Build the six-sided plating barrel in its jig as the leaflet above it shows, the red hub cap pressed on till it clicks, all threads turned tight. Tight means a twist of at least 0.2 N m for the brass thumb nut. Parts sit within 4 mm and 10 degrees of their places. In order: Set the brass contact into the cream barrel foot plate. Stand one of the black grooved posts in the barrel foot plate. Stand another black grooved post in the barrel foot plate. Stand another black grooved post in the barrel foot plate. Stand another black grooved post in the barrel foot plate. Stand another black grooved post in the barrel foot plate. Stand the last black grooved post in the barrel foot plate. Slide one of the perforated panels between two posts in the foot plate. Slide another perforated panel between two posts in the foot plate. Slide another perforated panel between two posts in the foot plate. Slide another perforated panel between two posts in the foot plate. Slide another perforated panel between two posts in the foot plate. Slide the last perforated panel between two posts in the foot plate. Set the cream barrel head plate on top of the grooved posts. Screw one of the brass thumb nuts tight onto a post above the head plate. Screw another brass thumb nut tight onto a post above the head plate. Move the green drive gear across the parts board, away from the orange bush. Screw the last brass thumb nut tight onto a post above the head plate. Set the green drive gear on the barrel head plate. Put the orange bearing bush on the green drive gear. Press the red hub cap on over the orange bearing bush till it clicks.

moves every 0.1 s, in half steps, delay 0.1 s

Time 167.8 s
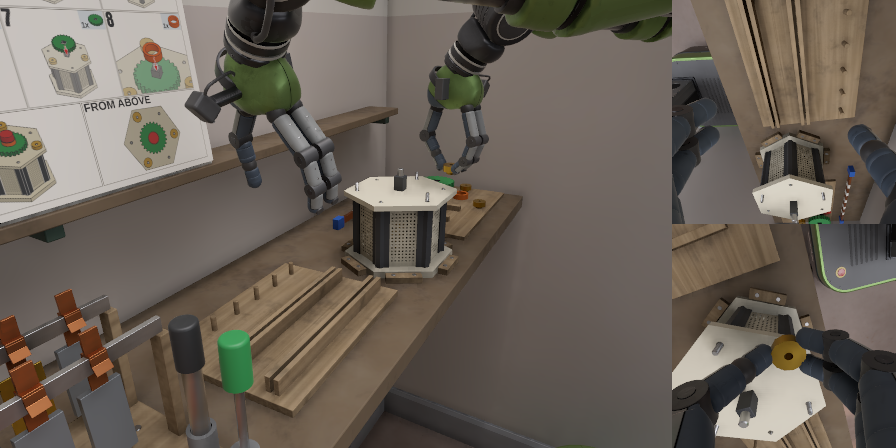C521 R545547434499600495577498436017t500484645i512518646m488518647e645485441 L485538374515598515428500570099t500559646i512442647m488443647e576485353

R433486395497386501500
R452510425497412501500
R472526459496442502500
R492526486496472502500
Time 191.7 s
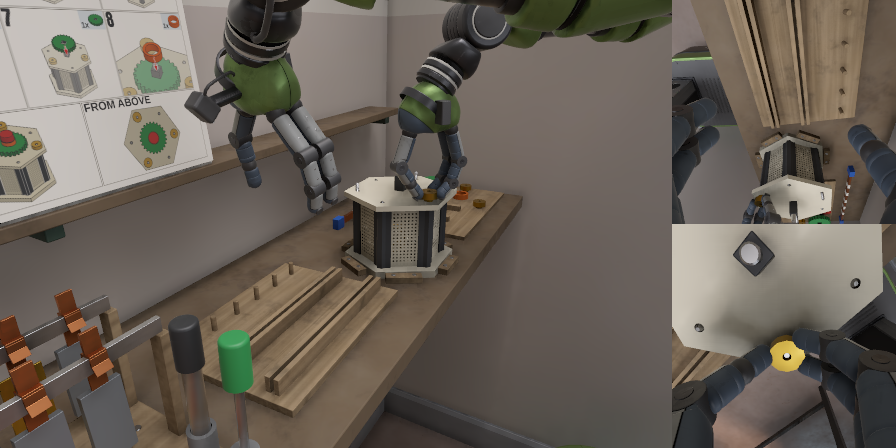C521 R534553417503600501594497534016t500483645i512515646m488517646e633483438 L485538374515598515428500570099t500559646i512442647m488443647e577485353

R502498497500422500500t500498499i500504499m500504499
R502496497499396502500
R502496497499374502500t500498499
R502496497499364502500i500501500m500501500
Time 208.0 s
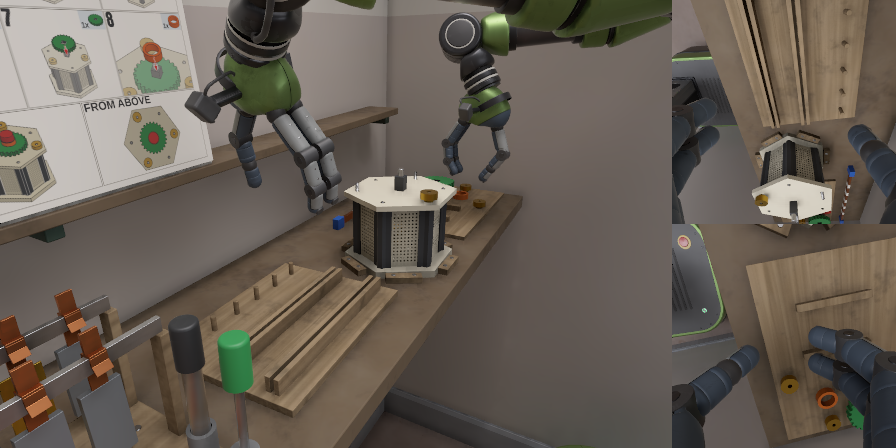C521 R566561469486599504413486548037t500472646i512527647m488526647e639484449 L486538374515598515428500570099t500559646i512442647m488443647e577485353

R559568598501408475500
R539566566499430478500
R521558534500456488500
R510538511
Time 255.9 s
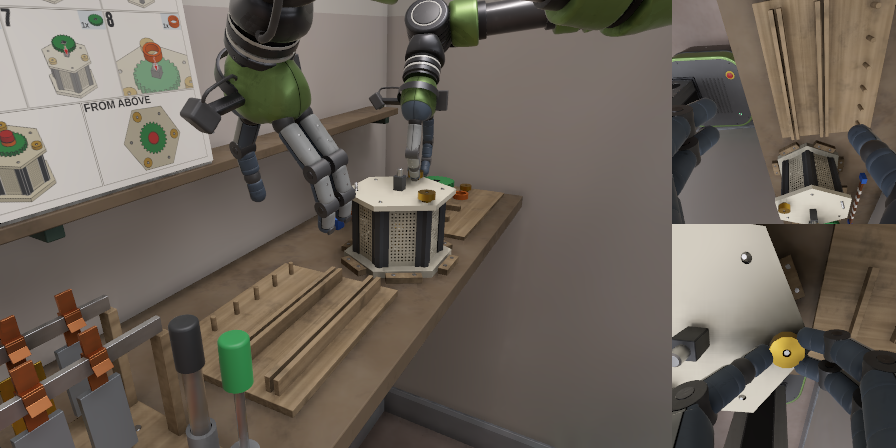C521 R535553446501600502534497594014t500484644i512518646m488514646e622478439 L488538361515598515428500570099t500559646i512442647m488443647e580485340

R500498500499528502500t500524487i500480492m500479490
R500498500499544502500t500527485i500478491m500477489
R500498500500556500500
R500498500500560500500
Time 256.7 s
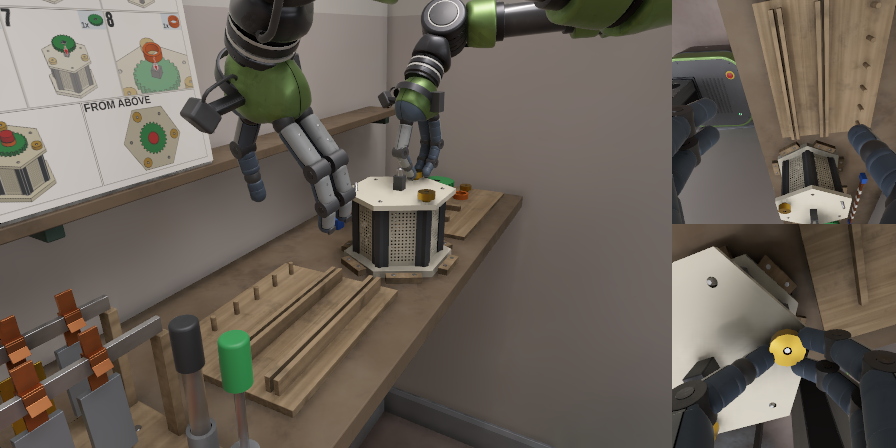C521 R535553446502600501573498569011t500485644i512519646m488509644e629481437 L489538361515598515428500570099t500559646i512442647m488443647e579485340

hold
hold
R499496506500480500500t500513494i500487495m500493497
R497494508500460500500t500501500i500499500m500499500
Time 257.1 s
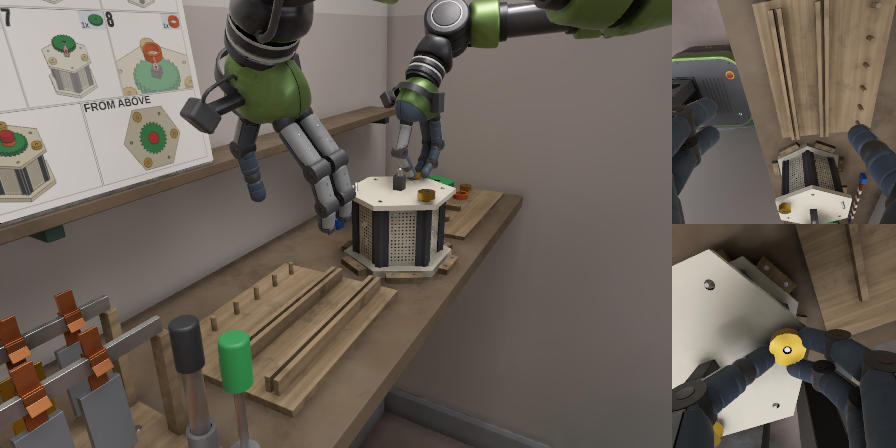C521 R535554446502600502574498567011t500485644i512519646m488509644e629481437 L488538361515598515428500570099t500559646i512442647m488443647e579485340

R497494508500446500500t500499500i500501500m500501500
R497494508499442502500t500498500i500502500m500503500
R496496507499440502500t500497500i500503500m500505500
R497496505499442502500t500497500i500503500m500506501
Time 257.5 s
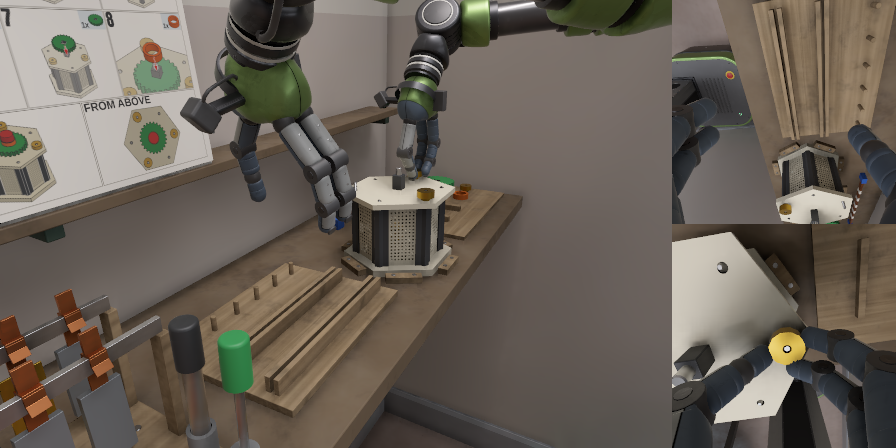C521 R535553446502600502554497584015t500483644i512522647m488508644e625479438 L489538361515598515428500570099t500559646i512442647m488443647e579485340

R497496505502458501500m500508502
R500498504502476501500i500501499m500510502
Rm500511502
R498498503i500499500m500508502
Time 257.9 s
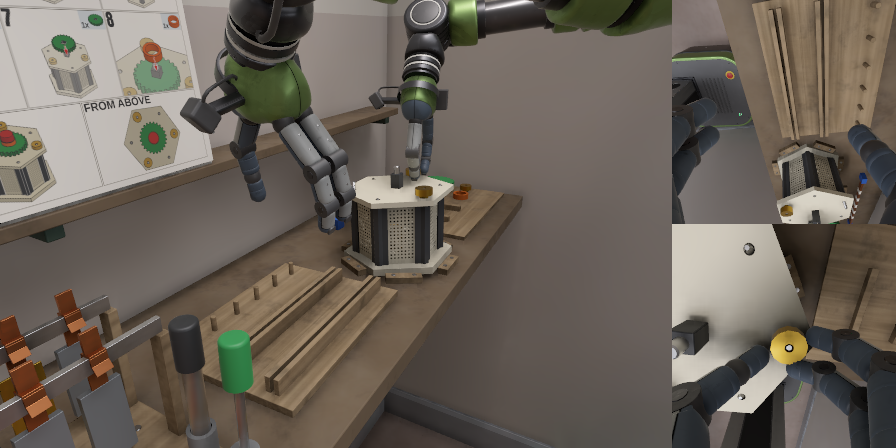C521 R535553446501600503530497595022t500480644i512525647m488515645e621477440 L488538361515598515428500570099t500559646i512442647m488443647e579485340

Rt500501499i500498500
hold
Rt500499501m500505501
R506498499t500497502i500495500m500503501
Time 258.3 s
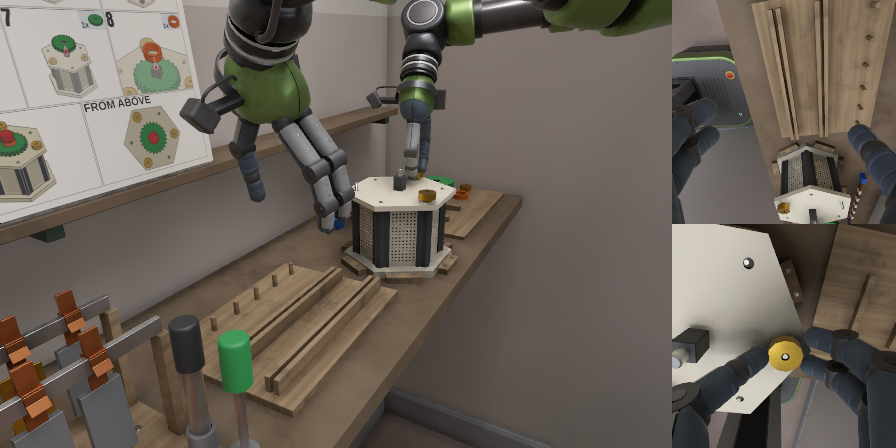C521 R534553447501600503529497596024t500480644i512523646m488520646e620477440 L488538361515598515428500570099t500559646i512442647m488443647e580485340

R506500499500504500500m500502501
R506500499i500495500
R506500499500506500500t500499500i500495500
R503498499500506500500i500495500
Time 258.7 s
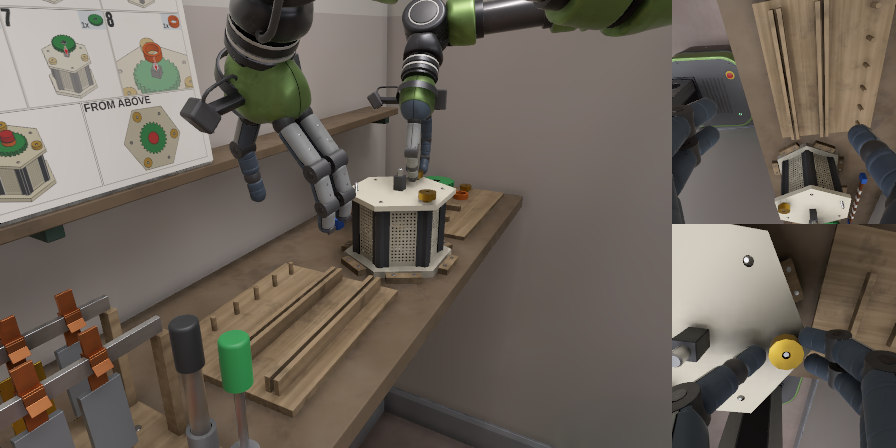C521 R534553446501600503531497595026t500477646i512518646m488522647e621477440 L488538361515598515428500570099t500559646i512442647m488443647e580485340

R503498499500506500500i500498500
R503500499500508500500t500509497i500495498m500493498
R503500499500510500500t500521492i500486494m500484495
R503500499499516502500t500529486i500478490m500477491
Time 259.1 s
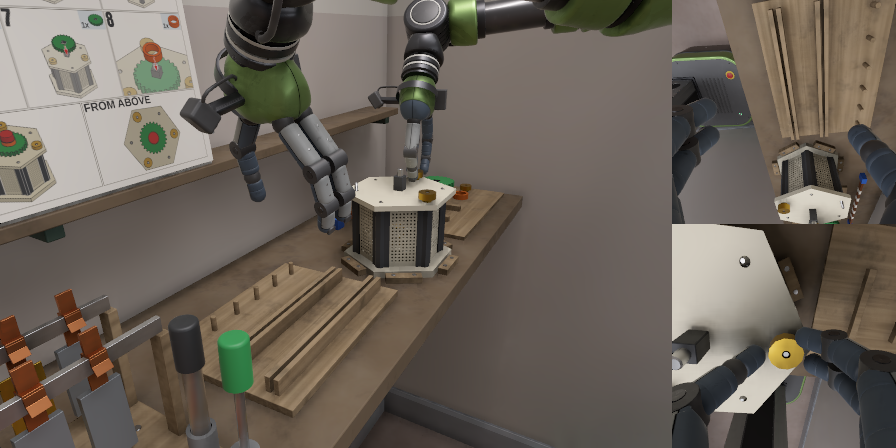C521 R534553446501600503534497594023t500478645i512517647m488521647e622477440 L488538361515598515428500570099t500559646i512442647m488443647e580485340

R503500499499524502500t500522490i500481492m500484494
R503498499499538502500t500517493i500483493m500487495
R502498501500554500500
R502498501500558500500t500520491i500481492m500484494
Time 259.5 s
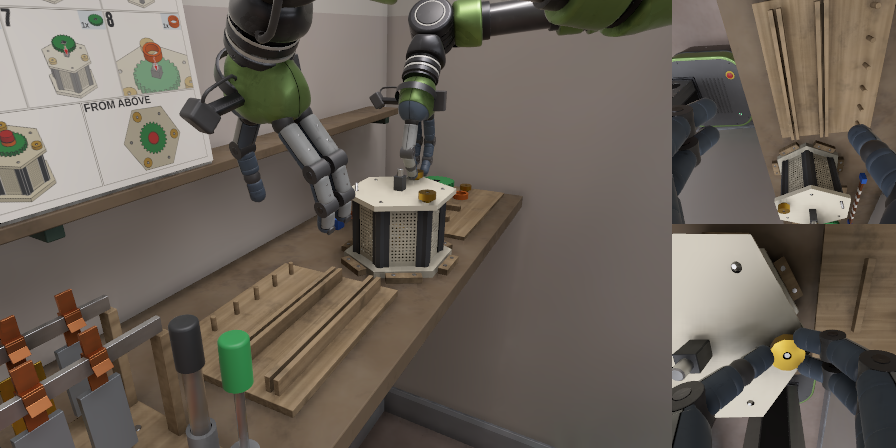C521 R534553446501600502547498588015t500484643i512515646m488517645e624479439 L488538361515598515428500570099t500559646i512442647m488443647e580485340

R500498500500554500500t500523489i500480491m500481493
R503498499499538502500t500525487i500479490m500479491
R503498499499522502500i500480491
Rt500524488m500477490
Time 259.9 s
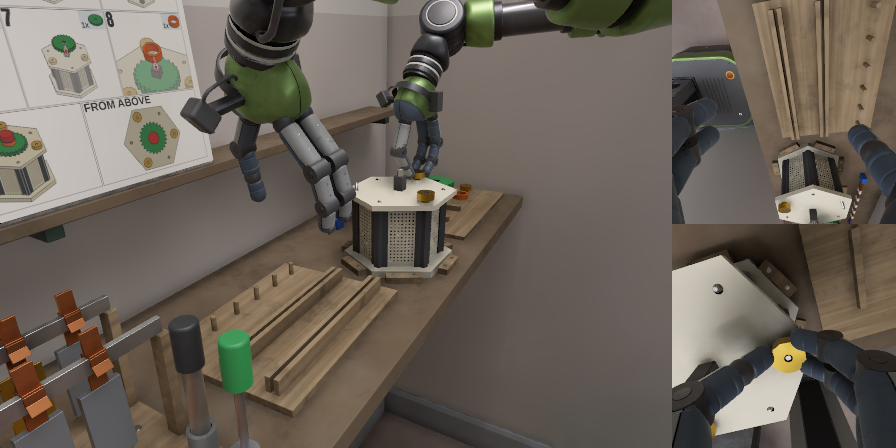C521 R534553446502600502571497570014t500484643i512513645m488518646e628480437 L489538361515598515428500570099t500559646i512442647m488443647e580485340

Ri500485493m500476489
hold
Rt500521490i500488495m500477491
R504498498500486500500t500510496i500494498m500489497
R508498495500466500500t500499500i500501500m500500501
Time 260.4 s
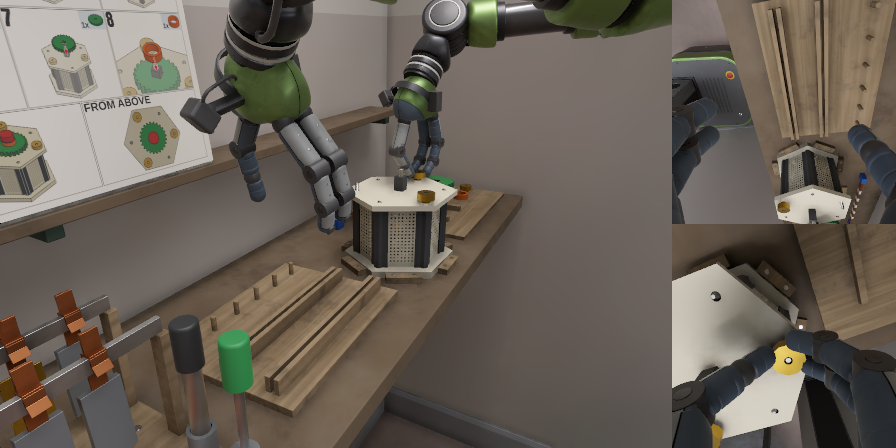C521 R534553446502600502574498567012t500485643i512510644m488519646e629481437 L488538361515598515428500570099t500559646i512442647m488443647e580485340

R509498494500448500500t500498500i500501500m500502500
R510498495500440500500t500498500i500502500m500503500
R508498495500438500500t500499499i500501499
R507498497500438500500t500499500
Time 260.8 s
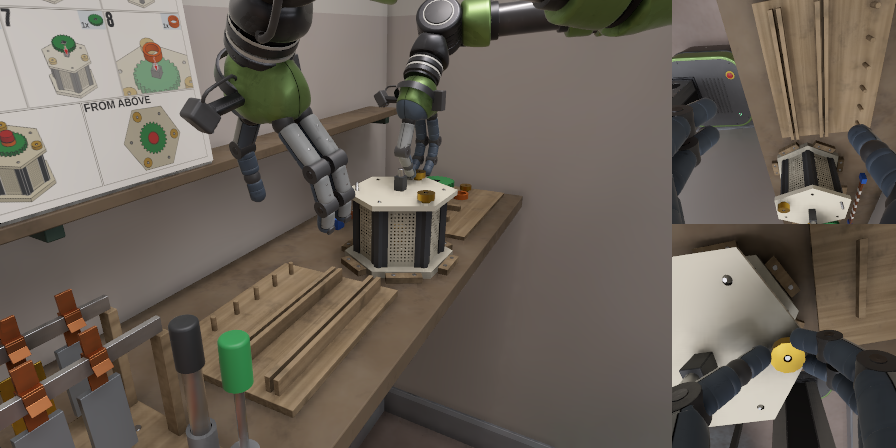C521 R534553446501600502552497585019t500481643i512514646m488522647e625479438 L488538361515598515428500570099t500559646i512442647m488443647e580485340

R506498499500452500500m500500499
hold
Rm500499500
Ri500496498
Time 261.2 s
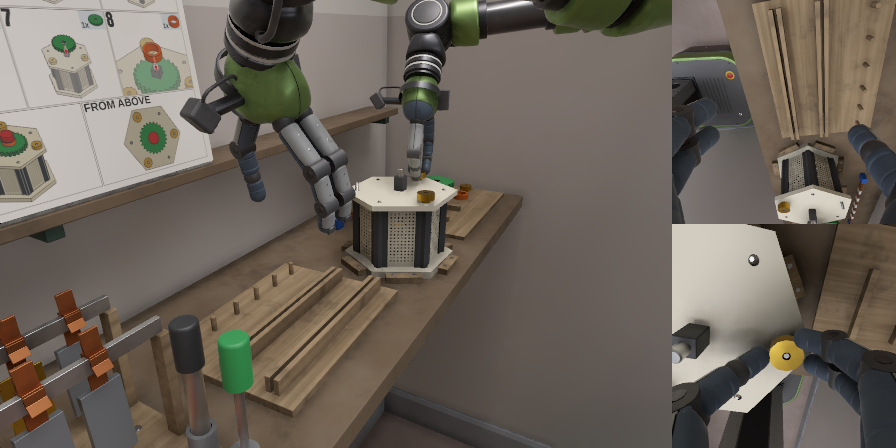C521 R535553446500600503529497596021t500480643i512516645m488522646e622478439 L488538361515598515428500570099t500559646i512442647m488443647e580485340

hold
Rt500496502i500501500
Ri500503501m500495500
R506498499500502500500
R506498499500504500500i500503501m500495500
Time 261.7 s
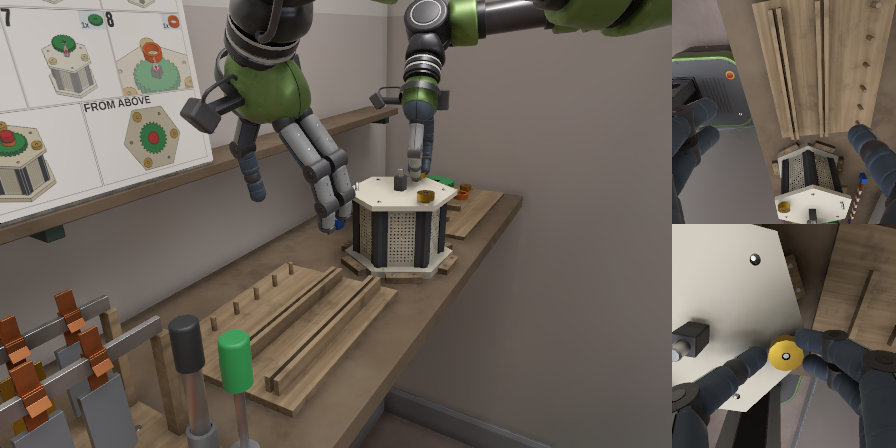C521 R535553446501600503529497596024t500477645i512517646m488520647e622478439 L488538361515598515428500570099t500559646i512442647m488443647e580485340

R506498499500506500500t500502500i500500501m500499500
R503498499500506500500t500514495i500491497m500490496
R503498499500506500500t500524489i500482493m500482492
R501500498500508500500t500526487i500479491m500479491
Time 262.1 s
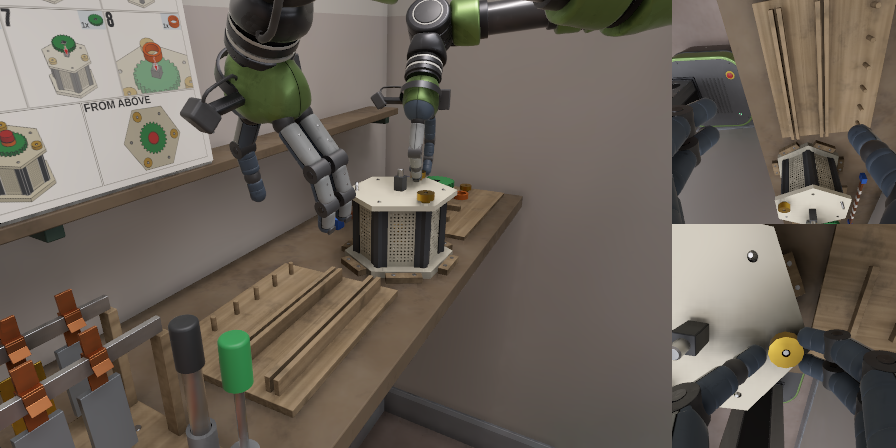C521 R535553446501600503531497595020t500480645i512518646m488517646e622478439 L488538361515598515428500570099t500559646i512442647m488443647e580485340

R503500499499510502500t500522489m500482492
R503498499499516502500t500522489i500479491m500481492
R503500499499524502500
R502500501500540500500
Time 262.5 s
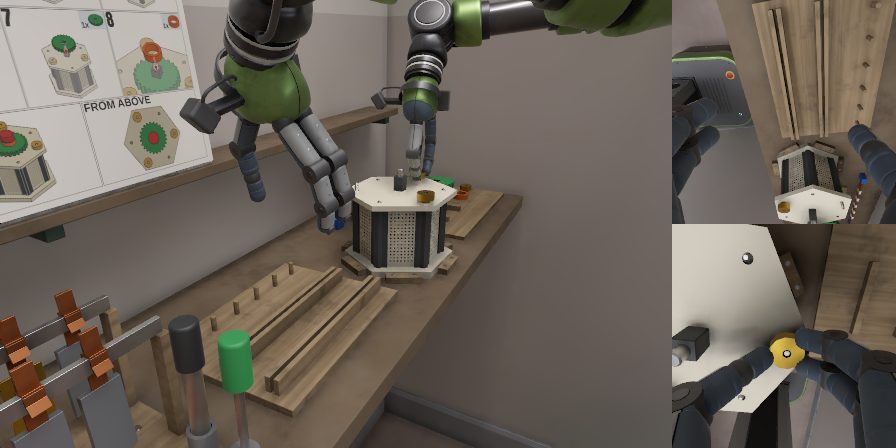C521 R535553445501600502539498592015t500484643i512516645m488515645e624479439 L488538361515598515428500570099t500559646i512442647m488443647e580485340

R500498500500554500500
R503500499500558500500
R503500499500554500500
R503500499499540502500t500521490m500478490
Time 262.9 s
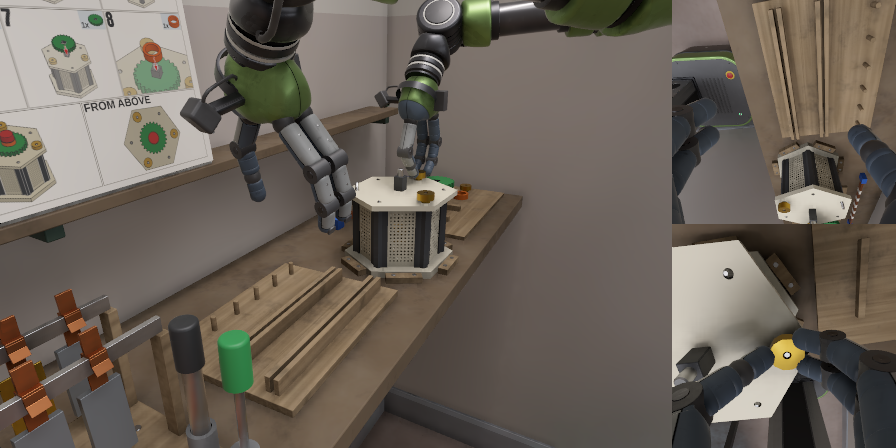C521 R535553446502600502564497577014t500485642i512515645m488517646e628480437 L488538361515598515428500570099t500559646i512442647m488443647e580485340

hold
Rt500519492m500476489
hold
hold
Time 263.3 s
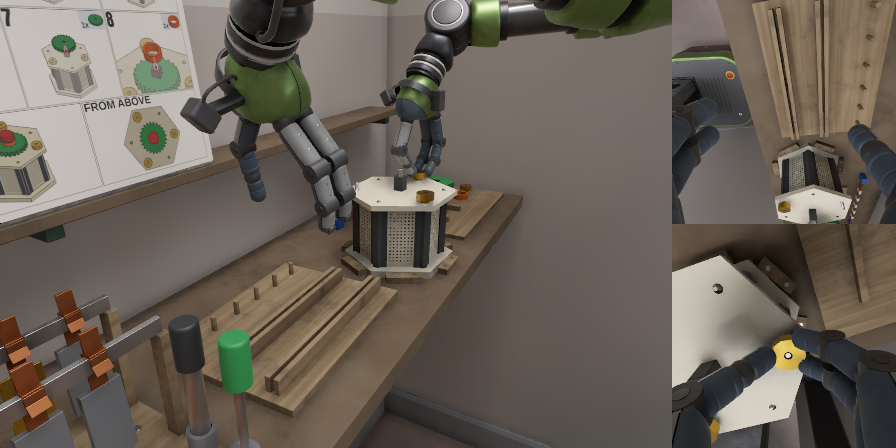C521 R535553446501600501573499568013t500486641i512515645m488518646e630481437 L488538361515598515428500570099t500559646i512442647m488443647e580485340

R506504499t500512496i500487495m500484494
Rt500502499i500497499m500496499
Rt500496501i500502500m500501500
R505506496t500494501i500504500m500502499
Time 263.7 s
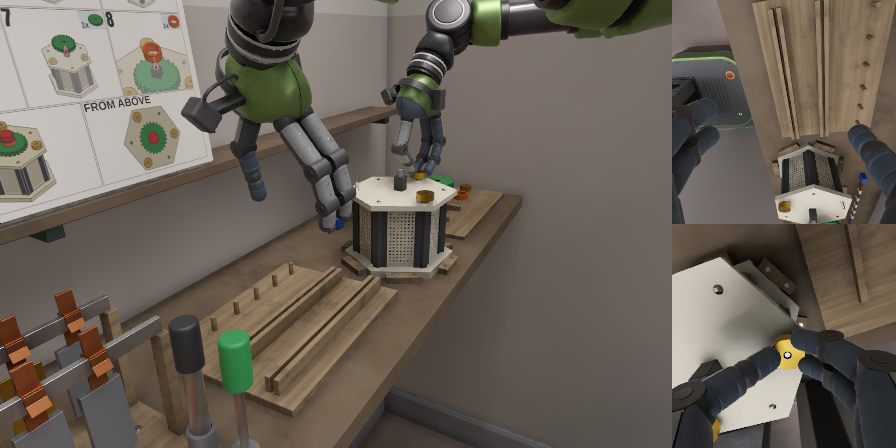C521 R535552446500600501574499568011t500489640i512514645m488519647e630481437 L489538361515598515428500570099t500559646i512442647m488443647e580485340

R505504496t500493502i500505500m500503499
R505500496t500489503i500508501m500507500
R507482497t500475505i500520501m500517500
R508460503499492497500t500467504i500530500m500522500
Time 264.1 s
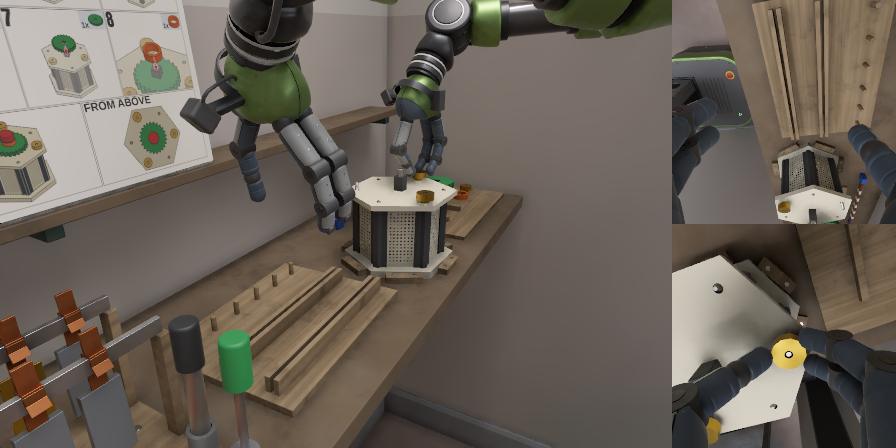C521 R535552445501600501574498567031t500477643i512524646m488526646e631481436 L488538361515598515428500570099t500559646i512442647m488443647e579485340

R517444522499460497500t500468502i500532499m500526500
R529444544499424494500t500476501i500524500m500523500
R545454571497394493500t500488500i500513500m500515500
R557464590500382493500
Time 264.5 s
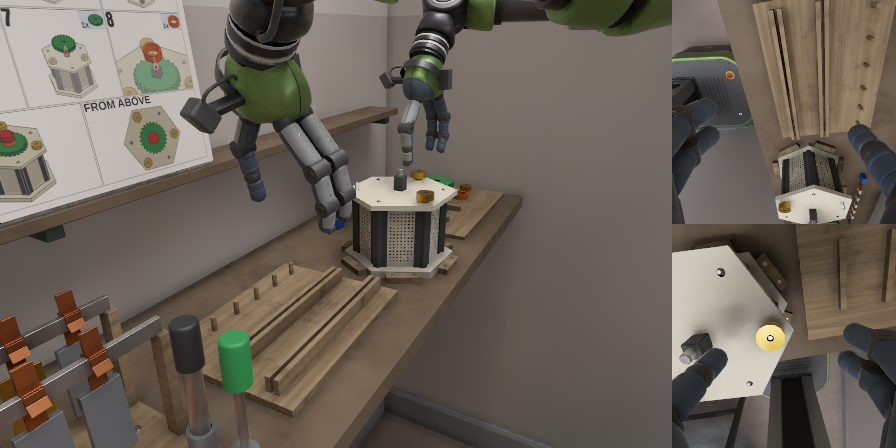C521 R539543451503600502545497589094t500444646i512556646m488554647e628480440 L489538361515598515428500570099t500559646i512442647m488443647e580485340

R569474604507384500500i500501500
R578478610518390509500
R582480607534396521500
R582482603549400531500
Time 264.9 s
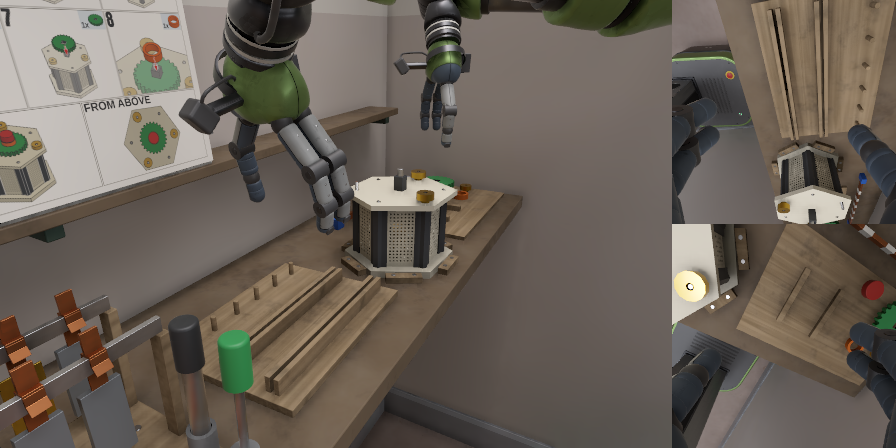C521 R550539470494599512480487597096t500443645i512557646m488556647e629480444 L488538361515598515428500570099t500559646i512442647m488443647e580485340

R577484595557398526500
R571486591558396513500
R562488586552392492500
R556490584545390474500
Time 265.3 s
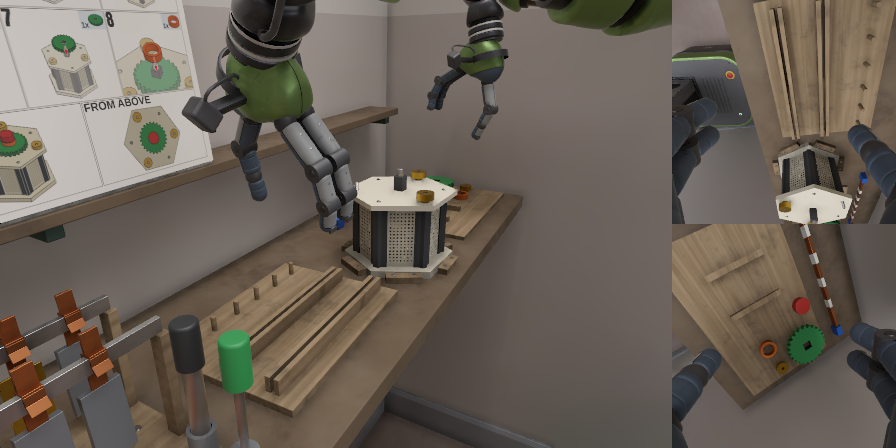C521 R561537485470591530438458567096t500443645i512557646m488556647e641484439 L489537361515598515428500570099t500559646i512442647m488443647e580485340

R553494582530390455500
R553502582518396441500
R545516571502408436500
R536526555492424441500
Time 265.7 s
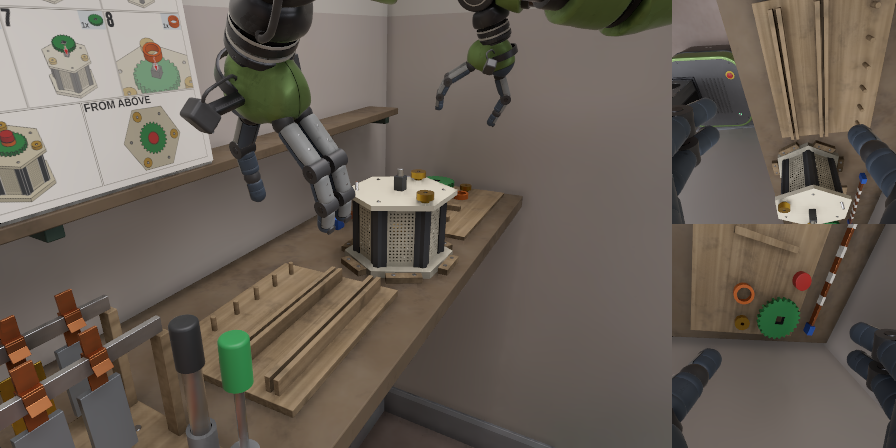C521 R570537499475593526404472508096t500443645i512557646m488556647e642484440 L488538361515598515428500570099t500559646i512442647m488443647e579485340

R524522534490450459500
hold
R505502503498492492500
R503500499
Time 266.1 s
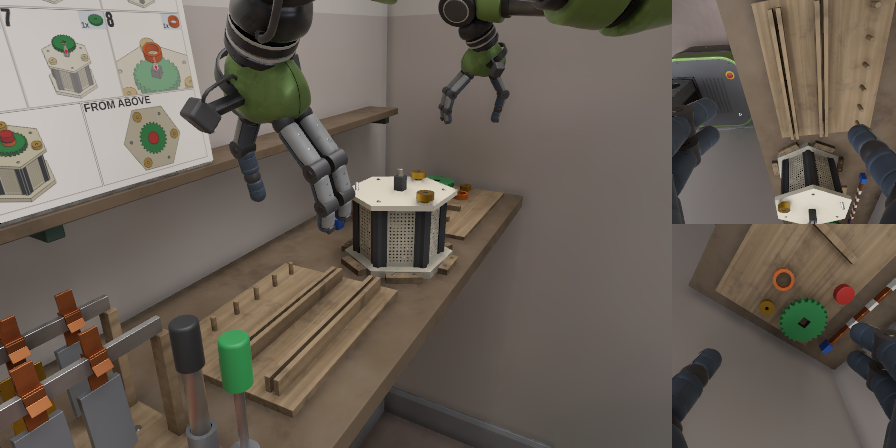C521 R574540505491598517402495481097t500443645i512557646m488556647e634481445 L488538361515598515428500570099t500559646i512442647m488443647e580485340

R503500499500500500500
B500501500
B506507500
B517518500
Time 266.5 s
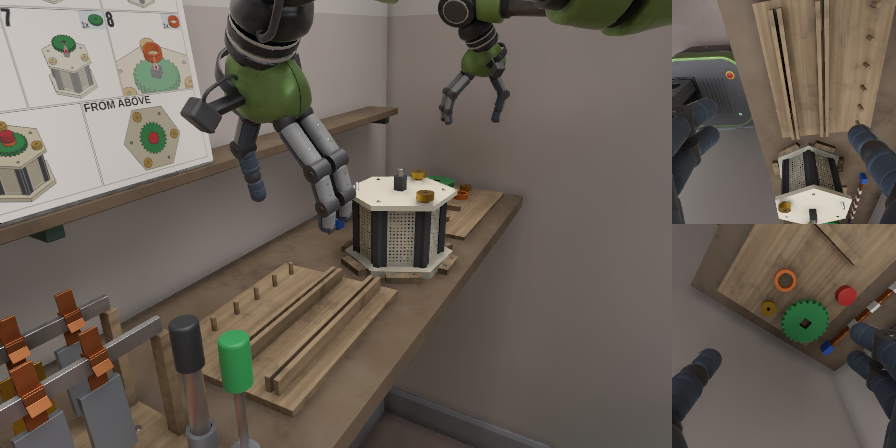C521 R574540505491598517402495480097t500443645i512557646m488556647e634481445 L488537361515598515428500570099t500559646i512442647m488443647e580485340

B528528500
B534534500
B534535500
B528529500
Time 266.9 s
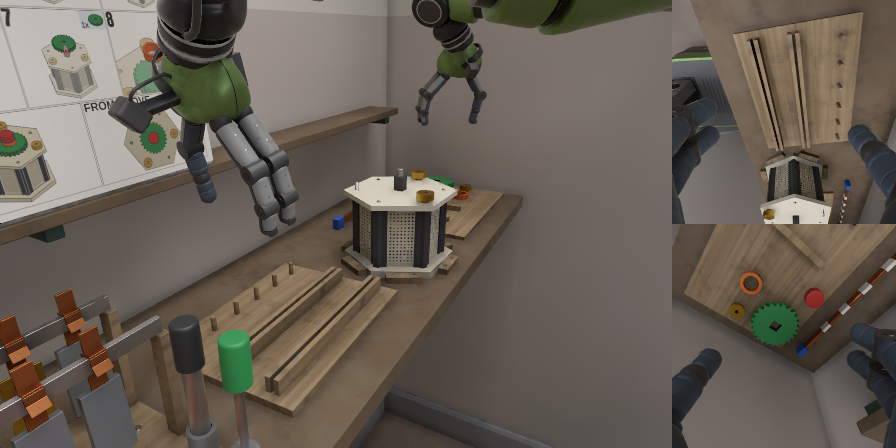C521 R557540502491598517402494480097t500443645i512557646m488556647e620481443 L472537358514598515428500570099t500559646i512442647m488443647e565485337

B518518500
R519494500
hold
hold
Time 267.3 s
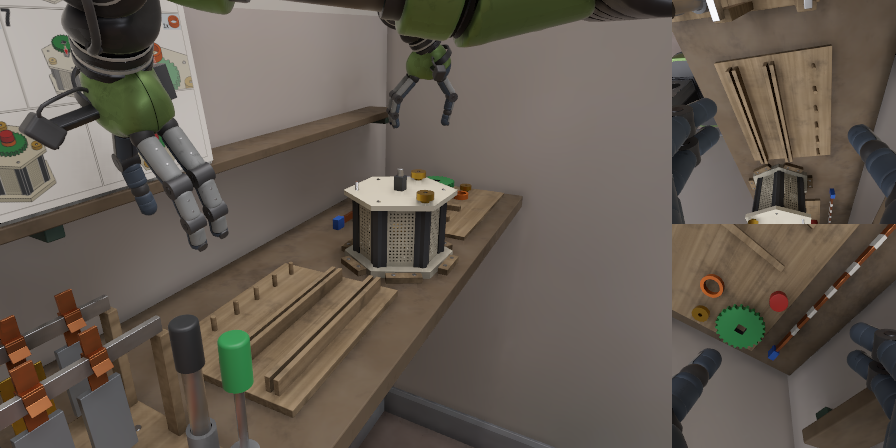C521 R546540500492598517402495480097t500443645i512557646m488556647e608481441 L461538356515598515428500570099t500559646i512442647m488443647e554485335

hold
hold
hold
hold
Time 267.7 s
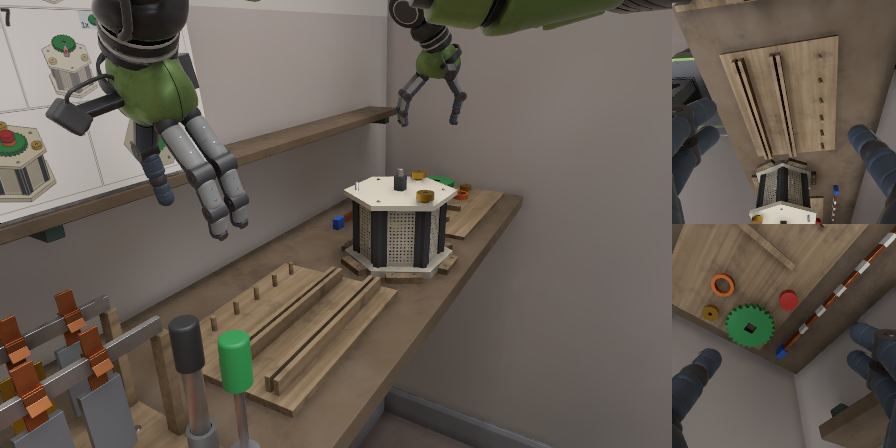C521 R548540501491598517402495481097t500443645i512557646m488556647e609481441 L463538357515598515428500570099t500559646i512442647m488443647e554485336

hold
L510494499
hold
hold
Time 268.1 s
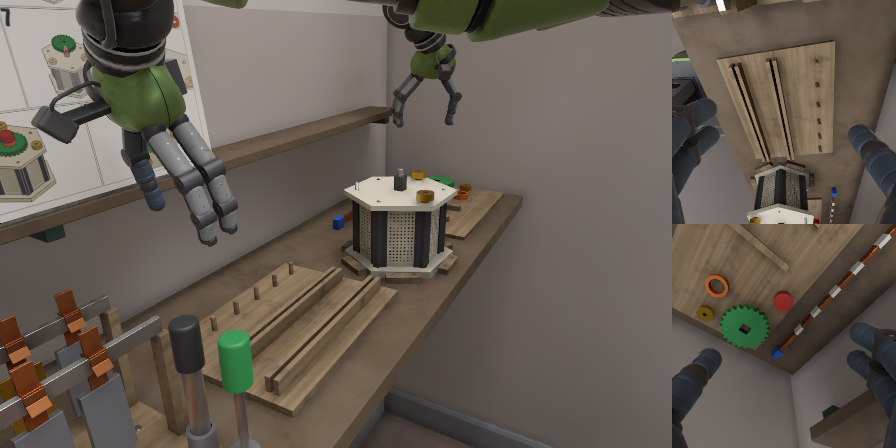C521 R548540500491598517402495480097t500443645i512557646m488556647e609481441 L463538357515598515428500570099t500559646i512442647m488443647e554485335

hold
R509506515
R522518533
R536542548
